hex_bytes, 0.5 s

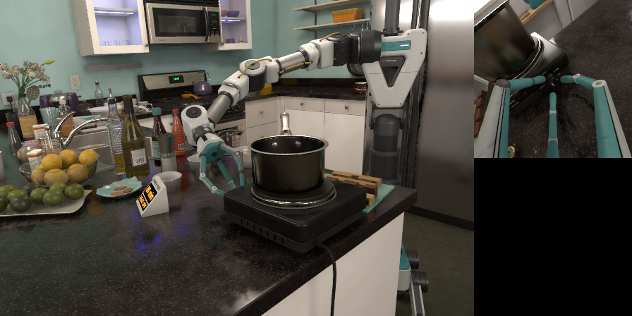R -20 324 802, 40 52 -75, -65 74 16, 38, tips 0 -26 199, 22 13 199, -22 13 199. Base. Camera 371, -2 28 96, 100 5 0

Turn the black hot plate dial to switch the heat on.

800800800800800800D8D8008078027BE7DA7FF8487DA7FF800800800
